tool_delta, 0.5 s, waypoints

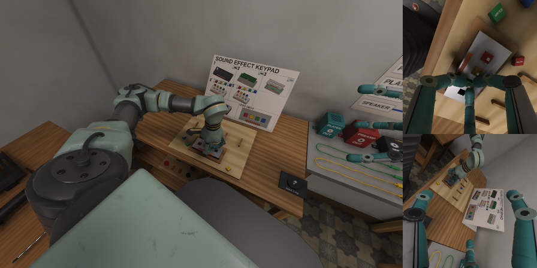R 359 230 221, -66 49 57, 42 -39 82, 142, tips 0 -82 147, 71 41 147, -71 41 147. L 42 540 372, 0 100 0, -54 0 84, 14, tips 0 15 132, 13 -7 132, -13 -8 132. Base. Camera 570, 0 76 65, 100 0 0

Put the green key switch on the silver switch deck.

R501499499500500500500 L500500495500500500486t500494496i491505494m510505494 B500500500
